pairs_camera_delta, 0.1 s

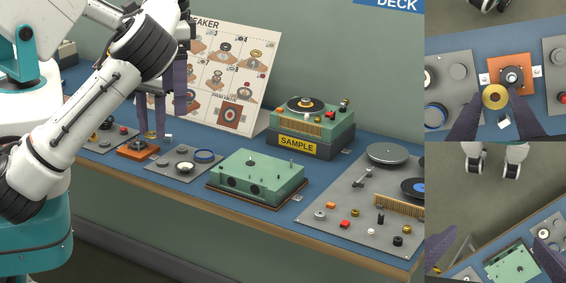R -78 -93 1449, 0 89 45, -23 -44 87, 128. L -157 -27 1844, 1 90 44, -83 -24 51, 44. Camera 1684, 0 -89 -45

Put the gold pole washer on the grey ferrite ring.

R: position x=+0 y=+0 z=+0 rotation rx=+0.0 ry=+0.0 rz=-0.1 | L: position x=-31 y=+5 z=+4 rotation rx=+0.1 ry=-0.4 rz=+0.6 grip=-4
